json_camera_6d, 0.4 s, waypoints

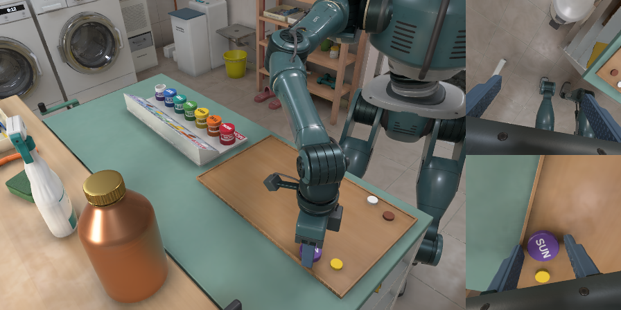R 149 177 687, 6 78 62, 34 -60 72, 56. L 532 10 531, 5 78 62, -89 -25 38, 110. Base. Camera 596, -5 -78 -62
{"right": {"position": [0.149, 0.177, 0.687], "rotation": [-0.940, -0.169, 0.297, 0.337, -0.602, 0.724], "gripper": 0.056}, "left": {"position": [0.532, 0.010, 0.531], "rotation": [-0.452, 0.569, -0.687, -0.891, -0.247, 0.381], "gripper": 0.110}, "base": [0.000, 0.000, 0.000]}

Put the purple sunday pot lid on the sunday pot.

{"right": {"position": [0.150, 0.180, 0.688], "rotation": [-0.940, -0.169, 0.297, 0.337, -0.602, 0.724], "gripper": 0.040}, "left": {"position": [0.532, 0.010, 0.531], "rotation": [-0.452, 0.569, -0.687, -0.891, -0.247, 0.381], "gripper": 0.110}, "base": [0.000, 0.000, 0.000]}
